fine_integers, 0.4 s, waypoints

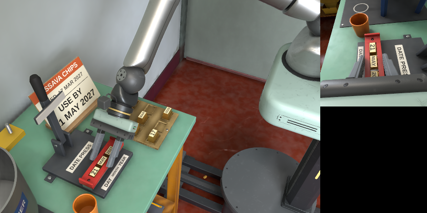R 461 517 47, 0 77 -64, 100 0 0, 40. Camera 114 899 767, 29 -62 -72, -90 -43 0
46108,51736,4664,-16965,-17008,-7969,3993

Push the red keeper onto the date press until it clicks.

46017,51750,5109,-17053,-16948,-8010,2998
